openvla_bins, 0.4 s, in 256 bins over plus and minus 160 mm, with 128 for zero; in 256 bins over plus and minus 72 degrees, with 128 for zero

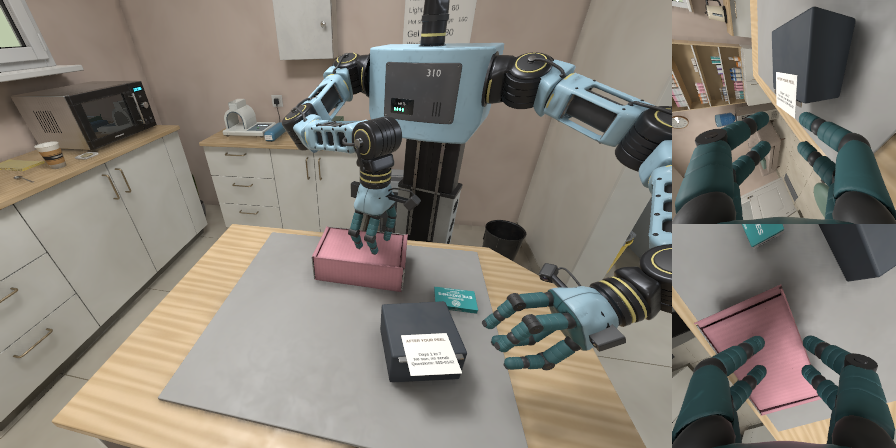R 81 32 658, 4 84 54, -58 46 -67, 39, tips 19 -28 131, 19 28 131, -19 28 131, -19 -28 131. L 239 168 433, -87 45 23, 50 72 48, 30, tips 18 23 131, 19 -23 131, -19 -23 131, -19 24 131. Base. Camera 1420, -4 -84 -54

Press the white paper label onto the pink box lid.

128 128 128 128 128 128 89 128 128 128 128 128 128 128 128 128 128 128 128 127 137 126 128 124 131 68 128 128 128 128 128 128 128 128 128 128 128 128 128 128 128
